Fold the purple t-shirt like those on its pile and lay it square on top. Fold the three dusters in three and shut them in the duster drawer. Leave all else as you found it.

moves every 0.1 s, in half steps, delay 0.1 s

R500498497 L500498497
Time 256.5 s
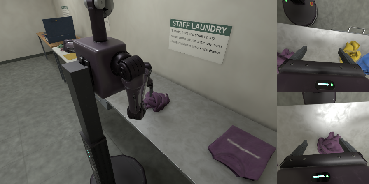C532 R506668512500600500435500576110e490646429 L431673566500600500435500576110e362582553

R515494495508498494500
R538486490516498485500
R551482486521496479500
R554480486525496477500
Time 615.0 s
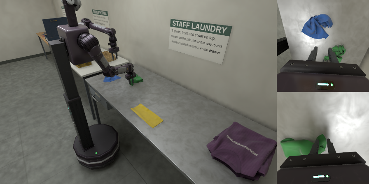C532 R470718639503599510418508443027e430640555 L424659683500600500581500559037e356564693

R498508496
R498510496
hold
hold
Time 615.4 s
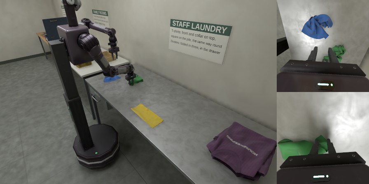C532 R470721639503599510418508443027e431639555 L424659683500600500581500559037e356564693

hold
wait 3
R500500497
hold
R500498497
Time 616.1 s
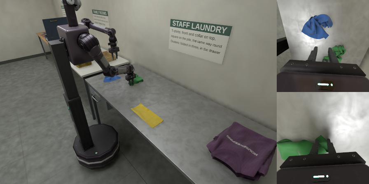C532 R470721639503599511418508443027e431639556 L424659683500600500581500559037e356564693

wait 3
R500500497
hold
R500500497
hold
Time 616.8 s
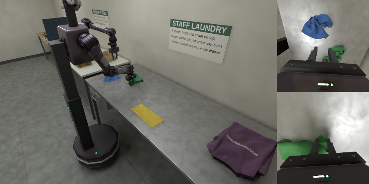C532 R470721639503599511418508443027e431639556 L424659683500600500581500559037e356564693

R498500496501500498497
R500500497
R500502497
hold
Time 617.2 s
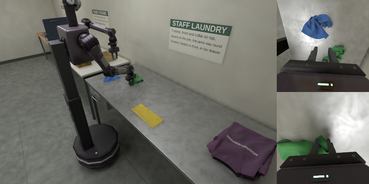C532 R470722639503599511418509443027e431639555 L424659683500600500581500559037e356564693

hold
R500498497500500500497
R500500497
hold
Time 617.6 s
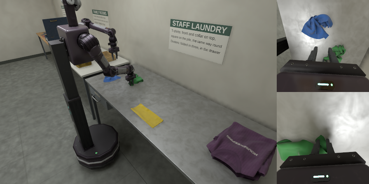C532 R470722639503599511418509443021e431639555 L424659683500600500581500559037e356564693

R498500496500500500497
hold
R500502497502500501497
hold
